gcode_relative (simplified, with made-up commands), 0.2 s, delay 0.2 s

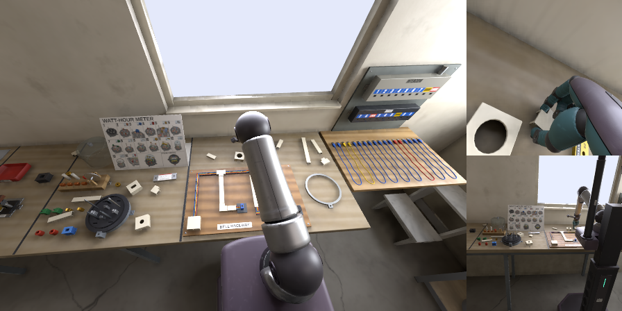R 698 -6 868, 0 0 -100, 95 -30 0, 15, tips 15 26 125, 15 68 126, 6 44 74, -10 40 66, -22 39 60. Base. Head -4 51. Camera 20 149 1672, 63 -4 -77, -7 -100 0

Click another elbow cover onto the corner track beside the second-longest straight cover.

G91 G1 X0.0 Y-0.2 Z1.3 A0.0 B0.0 C0.0 S0.0
M100 (thumb) -0.1 7.5 -3.7
M100 (index) 0.9 -8.2 -3.6
M100 (middle) 0.1 -0.1 -2.2
M100 (ring) 0.0 0.0 -2.2
M100 (little) -0.8 -0.1 -1.4
